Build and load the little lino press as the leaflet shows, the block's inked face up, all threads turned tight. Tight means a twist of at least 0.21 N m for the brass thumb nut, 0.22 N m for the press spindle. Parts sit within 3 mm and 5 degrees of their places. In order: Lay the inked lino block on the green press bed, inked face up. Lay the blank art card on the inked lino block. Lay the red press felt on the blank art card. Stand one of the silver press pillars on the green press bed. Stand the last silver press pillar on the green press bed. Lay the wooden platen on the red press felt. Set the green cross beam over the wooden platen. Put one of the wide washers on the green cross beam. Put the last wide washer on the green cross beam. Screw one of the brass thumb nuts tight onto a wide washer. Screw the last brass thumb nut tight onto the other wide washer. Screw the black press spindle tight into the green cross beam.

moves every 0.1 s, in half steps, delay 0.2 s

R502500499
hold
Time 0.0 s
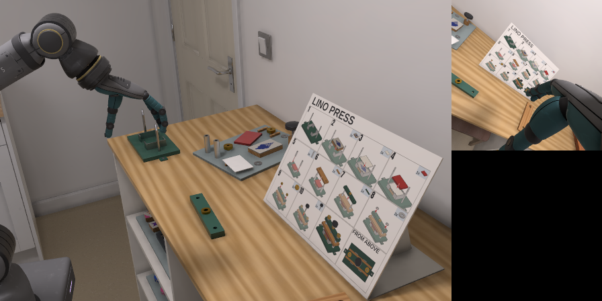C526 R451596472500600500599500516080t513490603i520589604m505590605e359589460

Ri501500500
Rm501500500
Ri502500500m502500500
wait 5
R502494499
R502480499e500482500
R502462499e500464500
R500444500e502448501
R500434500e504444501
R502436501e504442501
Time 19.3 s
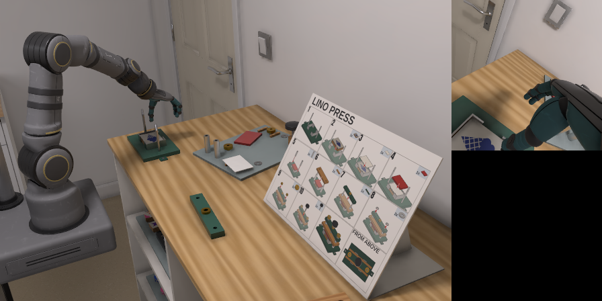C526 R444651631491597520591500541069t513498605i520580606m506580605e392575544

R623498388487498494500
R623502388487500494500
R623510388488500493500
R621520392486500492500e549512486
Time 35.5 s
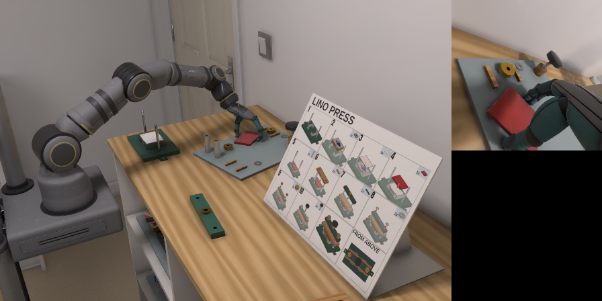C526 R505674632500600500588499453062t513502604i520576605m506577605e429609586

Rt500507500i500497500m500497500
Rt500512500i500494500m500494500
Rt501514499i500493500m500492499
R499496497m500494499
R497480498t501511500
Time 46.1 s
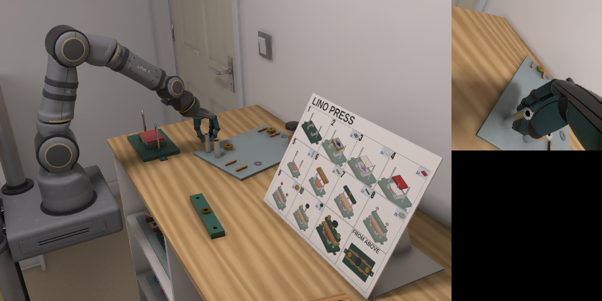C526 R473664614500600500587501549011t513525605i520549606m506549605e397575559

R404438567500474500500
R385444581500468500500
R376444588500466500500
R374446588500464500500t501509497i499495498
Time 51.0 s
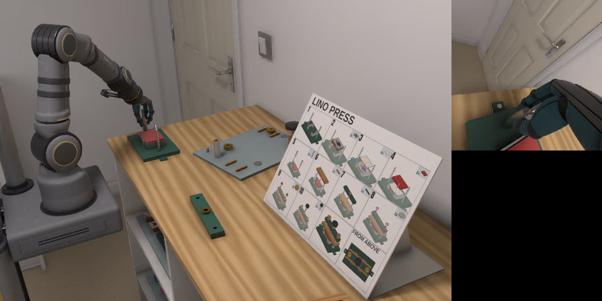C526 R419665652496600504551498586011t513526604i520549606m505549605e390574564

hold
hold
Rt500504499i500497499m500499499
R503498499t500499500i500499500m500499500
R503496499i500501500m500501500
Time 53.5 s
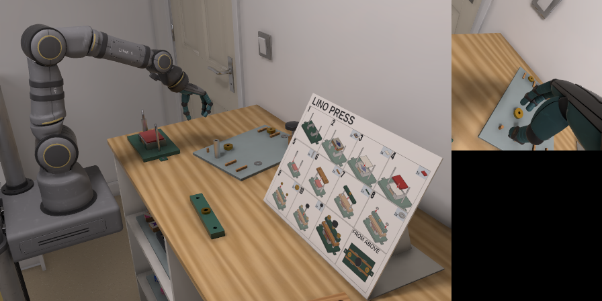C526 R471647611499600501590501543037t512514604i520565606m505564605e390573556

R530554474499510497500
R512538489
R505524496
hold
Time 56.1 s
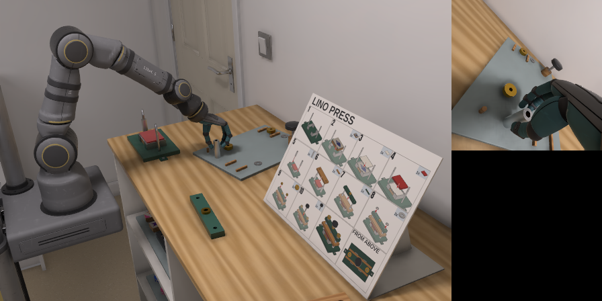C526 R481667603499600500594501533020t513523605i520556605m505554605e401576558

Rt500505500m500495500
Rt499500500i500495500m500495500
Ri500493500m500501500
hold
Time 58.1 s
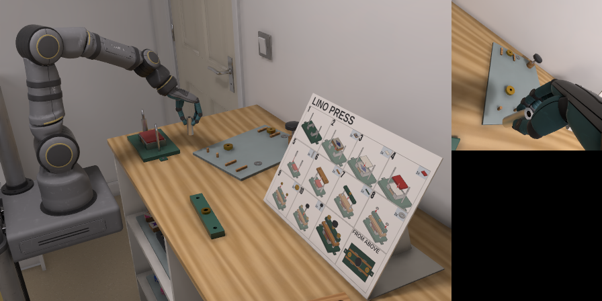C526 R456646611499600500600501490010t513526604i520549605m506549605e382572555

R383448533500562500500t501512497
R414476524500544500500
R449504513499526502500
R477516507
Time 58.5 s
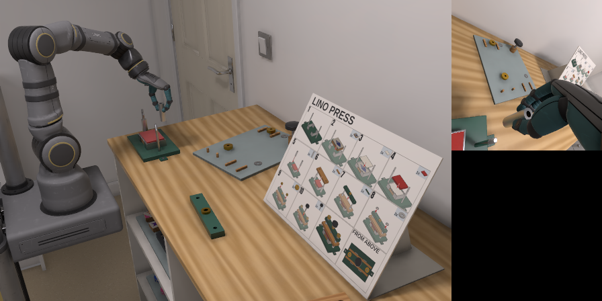C526 R438638616501600501590500457010t513526605i520549605m506549605e380572556

R492516502499506502500
hold
hold
R503502499
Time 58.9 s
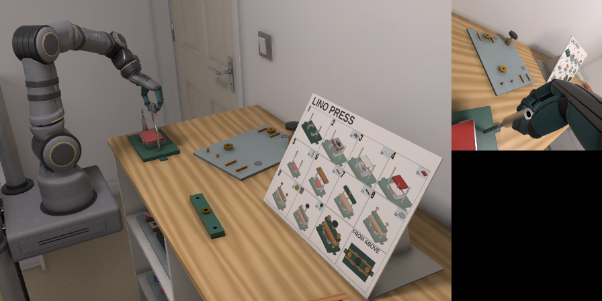C526 R435640617500600500588500452010t513526605i520549605m506549605e382572557

hold
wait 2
R501504498497500501500
R501506498
R503508499496500502500
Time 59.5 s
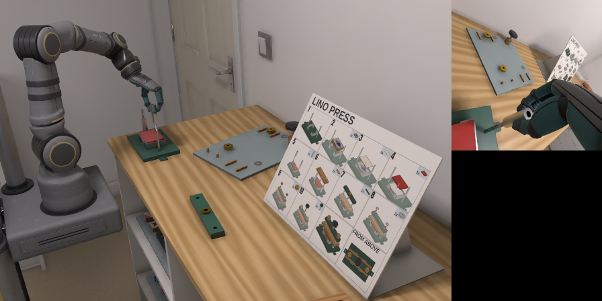C526 R435641617500600500588500452010t513526605i520549605m506549605e382573558

R503508499
R503508499
R501510498500500500500
R501512498
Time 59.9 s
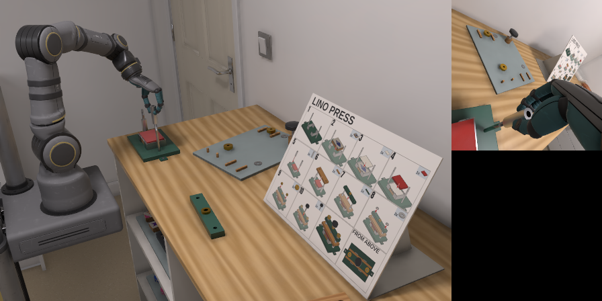C526 R435642617499600498588500452010t513526605i520549605m506549605e383573558

R501514498
hold
R503506499
hold
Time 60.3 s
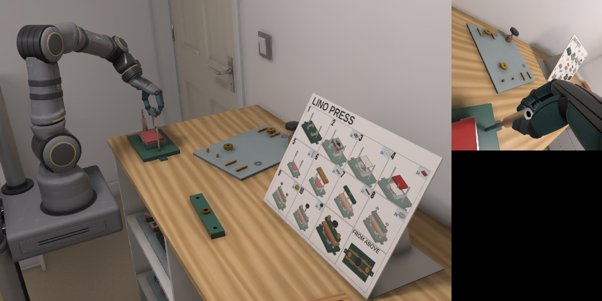C526 R435644617499600498588500452010t513526605i520549605m506549605e384573559

hold
hold
R501514498i499495499
R501532498
R501556498
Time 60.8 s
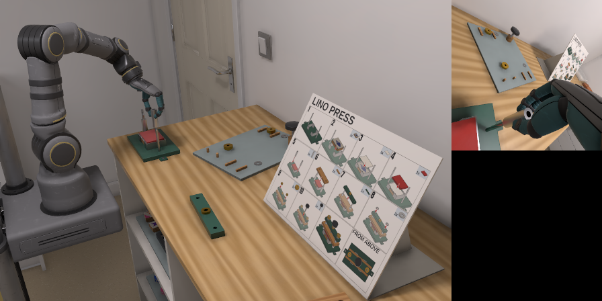C526 R435644617499600498588500452010t513526605i520549605m506549605e384573559

R503572499
R503580499
R502576501
R501558498
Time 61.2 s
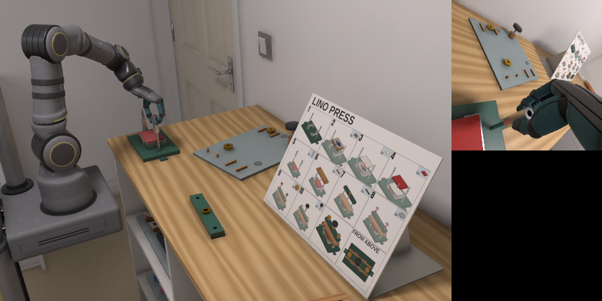C526 R435655617499600498588500452010t513526605i520549606m506549605e388573562

R501540498
R501526498
R501520498
R501516498
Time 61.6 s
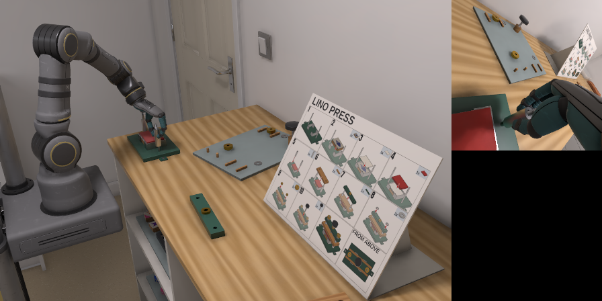C526 R435662617499600498588500452010t513526605i520549606m506549605e391574565

R501514498
R503510499
hold
hold
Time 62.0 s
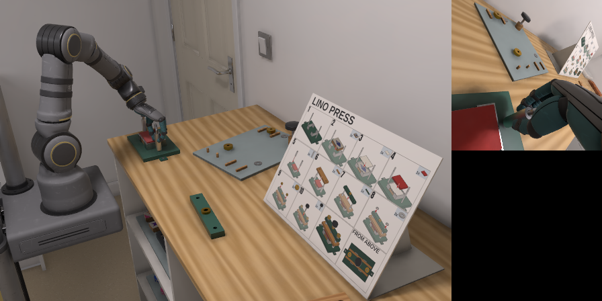C526 R435665617499600498588500452010t513526605i520549606m506549605e393575565

R501500498
hold
hold
R501498498t500506499i500497499m500497499
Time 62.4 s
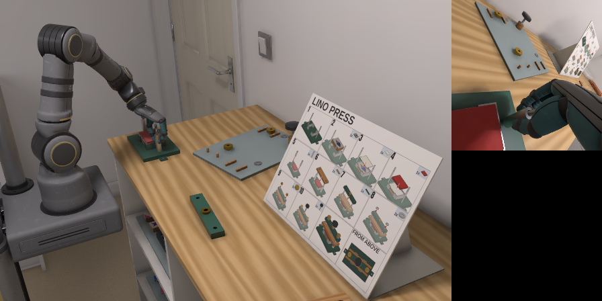C526 R435666617499600498588500452010t513526605i520549606m506549605e393575566

R501496498t500499500i500499500m500499500
Ri500501500m500501500
R503492499t500499500i499502500m500502500
R503476499t500499500i499503500m500503500
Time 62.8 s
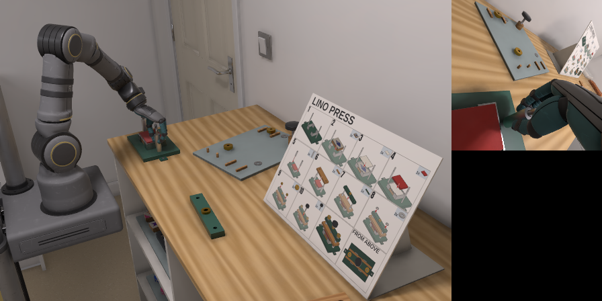C526 R435665617499600498588500452013t513524605i520549606m506549605e393575565

R503454499t500498500i500503500m500503500
R502424497t500493500i500510500m500509500
R506404490500502500500t500489500i500513500m500513500
R516396470500504500500t500493499i500510499
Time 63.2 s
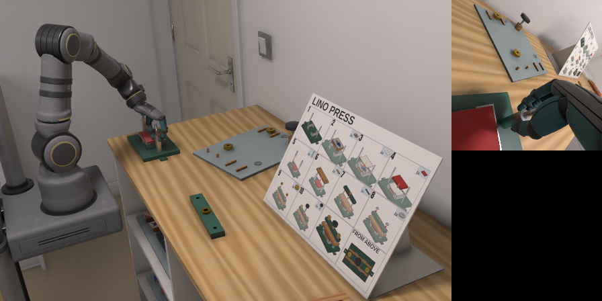C526 R435661617499600498588500452018t513522605i520553606m506553605e390574563

R532404445500510500500
R552432410500516500500
R570462381500520500500
R580486361500522500500
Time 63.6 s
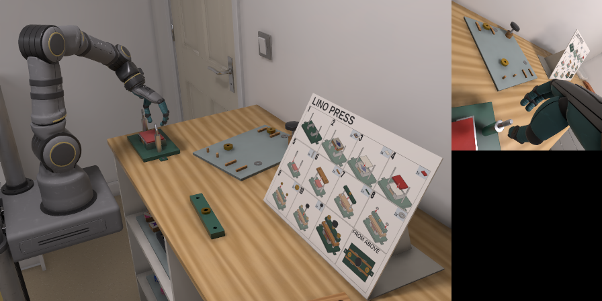C526 R438646612499600499586500449037t513514604i520564605m506564605e381572556

R584498354500524500500
R586502351500526500500
R586502351498526499500
R586504348498526499500
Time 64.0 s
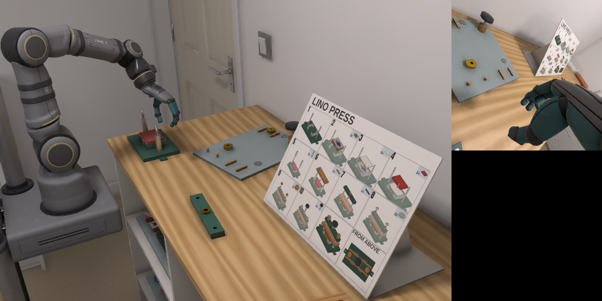C526 R450643591499600499579500439038t513514604i520564605m506565605e375572552

R585504350499526497500
R581504355499524497500
R578502365499522497500
R563502393498518499500
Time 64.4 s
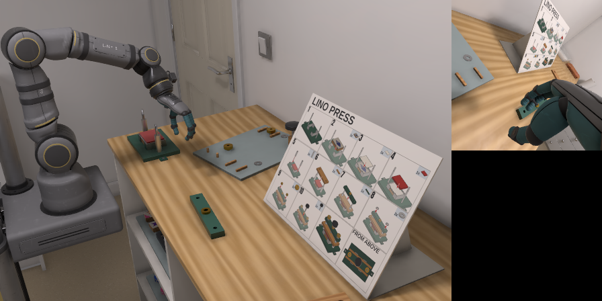C526 R463643568499600499570500428038t513514604i520564605m506565605e377572551

R544504422500514500500
R527502453
R516502475
R509500489498502499500
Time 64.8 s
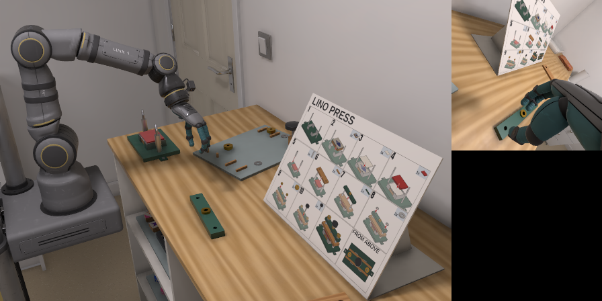C526 R472644551499600500562500422038t513514604i520564605m506565605e382572552

hold
R503500499
hold
hold
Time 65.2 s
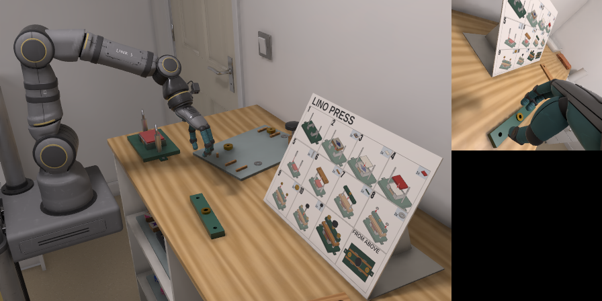C526 R474644549500600499561500421038t513514604i520564605m506565605e383572552

hold
hold
R500500500
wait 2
B499497500
B495488500
B490474500
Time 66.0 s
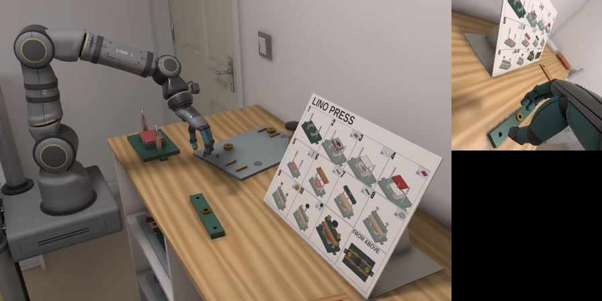C526 R473644549500600499561499421038t513514604i520564605m506565605e383572551

B486461501
B482452501
B479446501
B478443501
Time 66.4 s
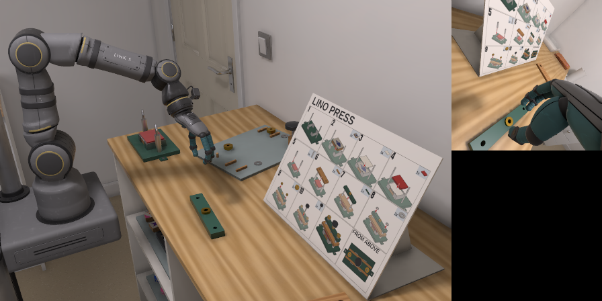C526 R475644533500600499562499421038t513514604i520564605m506565605e384572535

B479444501
B481448501
B484456501
B487466501
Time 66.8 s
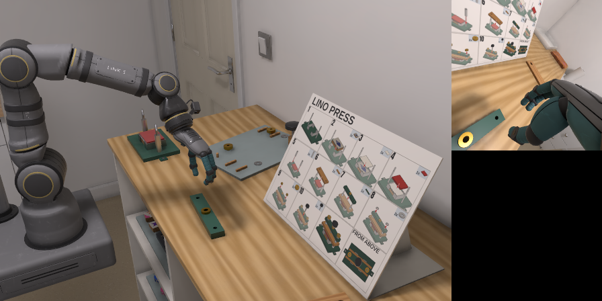C526 R476644507500600499562499421038t513514604i520564605m506565605e386572510

B492479501
B497491500
hold
hold
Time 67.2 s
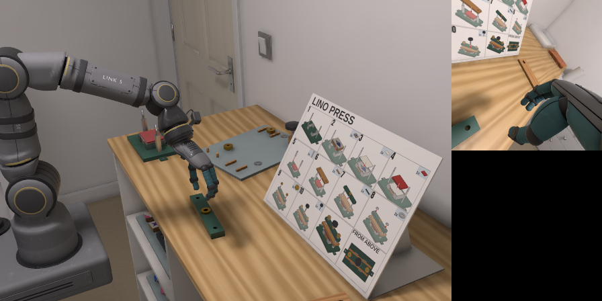C526 R477644496500600499562500422038t513514604i520564605m506565605e387572499

hold
hold
R512506484500502500500t500496500i500504500m500503500
R529512466500506500500t500491500i500509500m500509500
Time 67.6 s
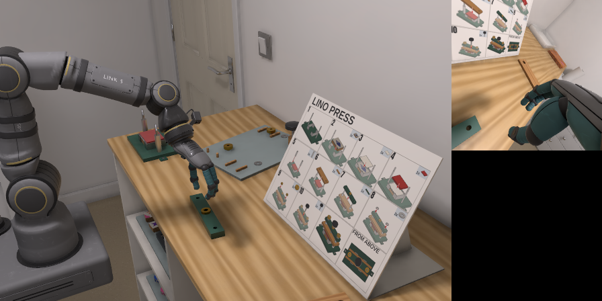C526 R477644497500600499562499421038t513514604i520564605m506565605e387572499

R551522435500512500500t500486500i500514500m500514500
R571530410500516500500t500486500i500513500m500513500
R585536388500520500500
R594542378500522500500
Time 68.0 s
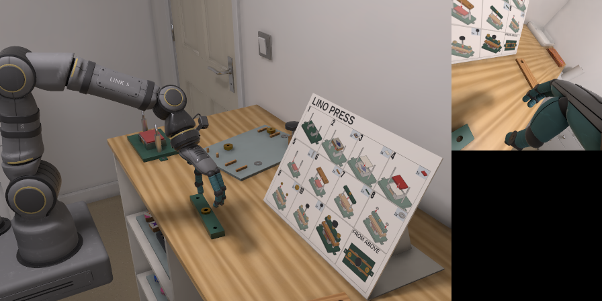C526 R483647489499600499558500418064t513501604i520578605m506578606e393573500

R599544371501524498500
R601544367499524497500
R602544366499526497500
R602544366499524497500
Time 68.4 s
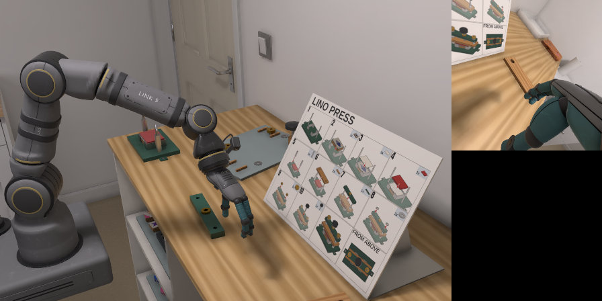C526 R498653470499600500547500412072t513497604i520581605m506581605e411578498

R602546366499524497500
R601546367499524497500
R598546372499524497500
R587548385501520498500
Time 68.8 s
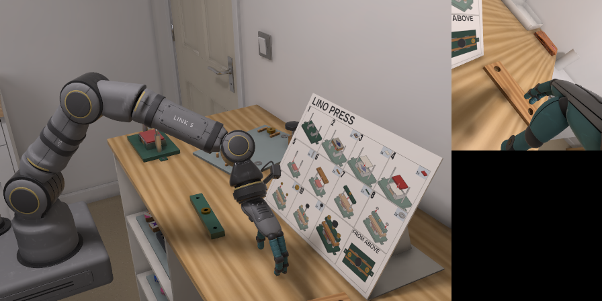C526 R514660449499600500535500406072t513497604i520581605m506581605e430591492

R563550417501514498500
R536548452
R517536477498504499500
R507522493
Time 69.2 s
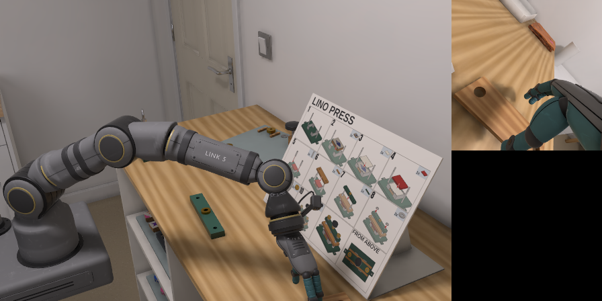C526 R525668434499600501526501403072t513497604i520581605m506581605e442610483

hold
R503504499
hold
hold
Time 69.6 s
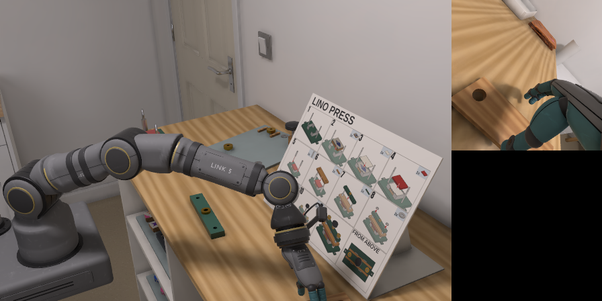C526 R526671433500600500525500403072t513497604i520581605m506581605e444613483

hold
R491504506
R485510512
R481520514501500498500
R485526512
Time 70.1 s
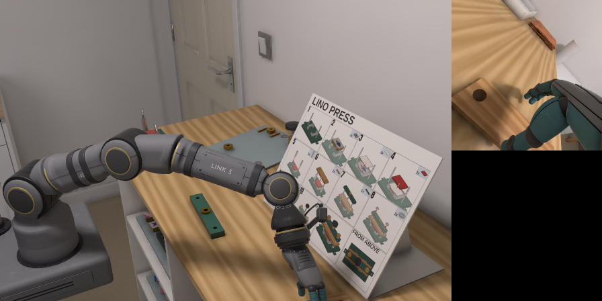C526 R526672433500600500525500403072t513497604i520581605m506581605e443611483

R491526506
R496522502
R499514502
hold
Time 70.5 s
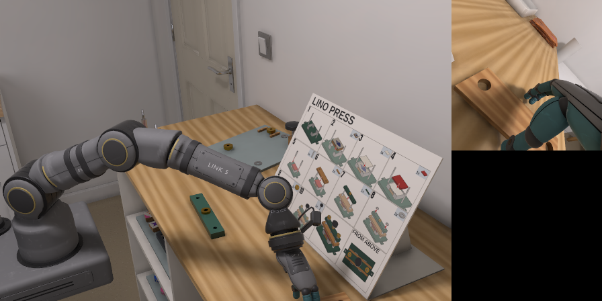C526 R524675434501600500525500403072t513497604i520581605m506581605e442609485

hold
hold
R500500500
hold
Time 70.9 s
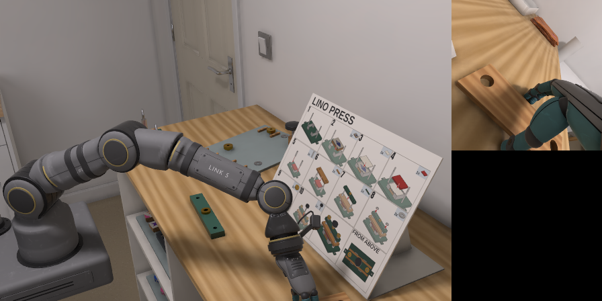C526 R524676435501600500525500403072t513497604i520581605m506581605e443610485

Rt500505500i500497500m500498500
Rt500507500i500495500m500495500
Rt500507500i500495500
Rt500506500i500495500m500495500
Ri500495500m500495500
Rt500505500i500498500m500498499
R500496500t500513500i500495501m499495500
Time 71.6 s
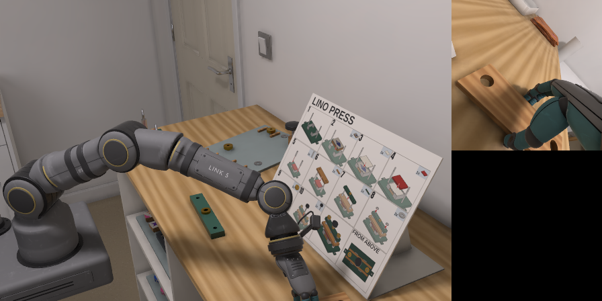C526 R524676435501600500525500403058t513505604i520575605m506576605e443610485

R498480503t501519498i500492500m499493499
R494460510500498500500t501515499m500494500
R479450544500490500500t501513499m500493499e468438517
R460448581500480500500t500509500i499494500m500495500
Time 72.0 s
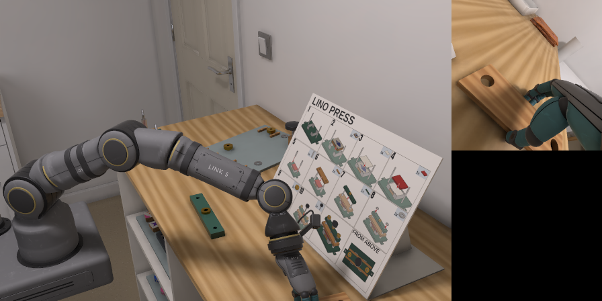C526 R523674435500600500525500403053t513508604i520574605m505574605e442608485

R444456618500470500500t500507500i499496500m500497500
R433464640500466500500t500505500i499497500m500498500
R426472650501464503500i500496500
R424476653501462503500t501508500i500495500m500496500
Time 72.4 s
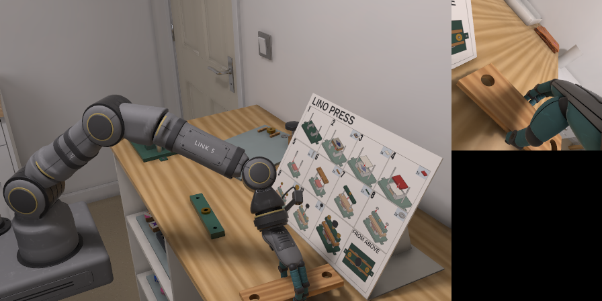C526 R515666453501600500540499408054t513507605i520574605m506574605e432593492

R423476655501462503500t501510499i500494500
R423476655502462501500m500495499
R423476655502462501500
R424476653502462501500t500508500i500496500m500497500
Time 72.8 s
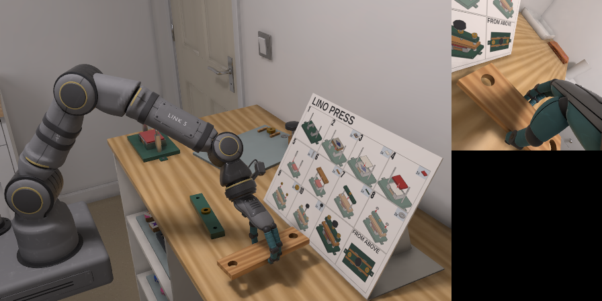C526 R505663474500600500556500417054t513507604i520574605m506574605e418581500

R424476653502462501500t500506500m500498500
R426476654501462503500t500505500i500497500
R424476653499462502500t500505500m500498500
R426474654499462502500i499497500
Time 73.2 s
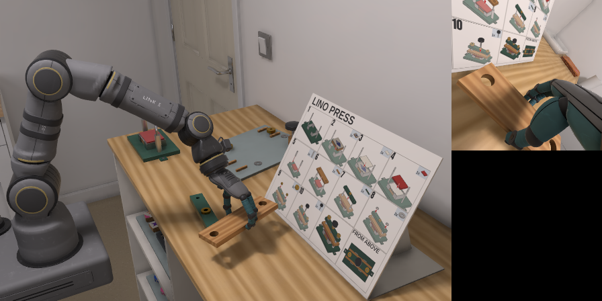C526 R493660499500600501572500431054t513507604i520574605m506574605e404575503

R426474654502462501500t500507500i499496500m500497500
R426474654502462501500
R426476654502462501500t501508500
R425476651502462501500
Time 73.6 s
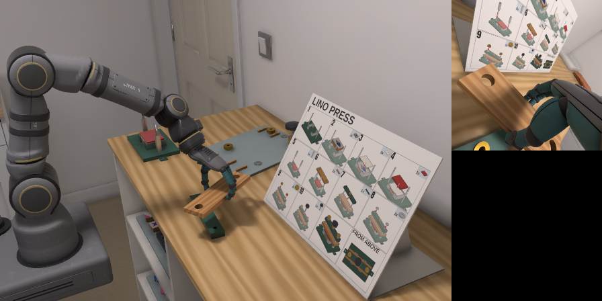C526 R481656523500600500585500447054t513507604i520574605m506574606e395573503

R425476651502462501500
R425476651502462501500
R425476651500462500500
R426476654500460500500
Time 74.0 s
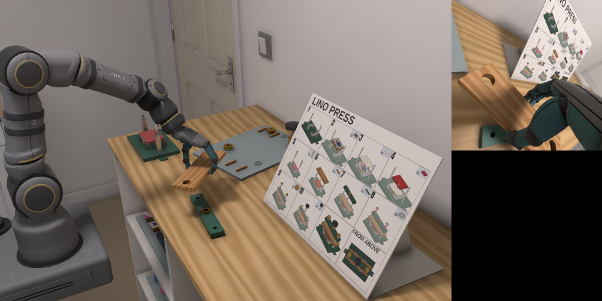C526 R469652548500600501594500466054t513507605i520574605m506574606e392573505

R426476654500460500500
R426474654502462501500
R425474651501462503500
R425476651502462501500
